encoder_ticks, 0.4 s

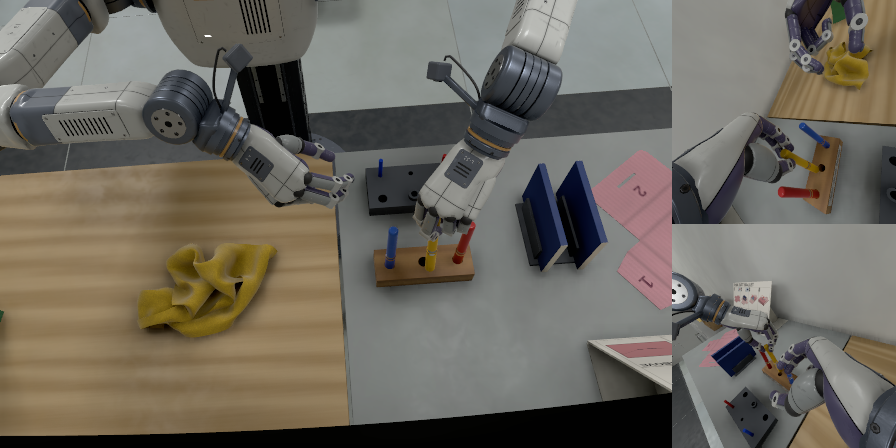R joints 97 23 -81 103 -98 42 -97, 486 158 225, -30 70 -64, 92 40 0, 33, tips 15 23 124, 24 71 125, 7 71 125, -10 40 66, -22 39 59. L joints -26 126 24 102 138 -40 -32, 550 298 172, 8 -1 -100, -71 70 -7, 7, tips 16 -35 125, 24 -58 126, 6 -56 124, -10 -42 58, -22 -41 53. Torso joints 619. Base. Camera 901 167 868, -46 -1 -89, 5 100 -4
3152,2306,1124,3224,935,2531,940,33,15,23,124,24,71,125,7,71,125,-10,40,66,-22,39,59,1756,3479,2318,3205,3622,1594,1687,7,16,-35,125,24,-58,126,6,-56,124,-10,-42,58,-22,-41,53,619,0,0,2048

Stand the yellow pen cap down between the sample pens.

3152,2306,1124,3224,935,2531,940,33,15,23,124,24,70,125,7,71,125,-10,40,66,-21,39,59,1740,3483,2336,3181,3647,1562,1682,0,17,-42,123,22,-53,124,6,-54,123,-10,-42,59,-21,-41,53,619,0,0,2048
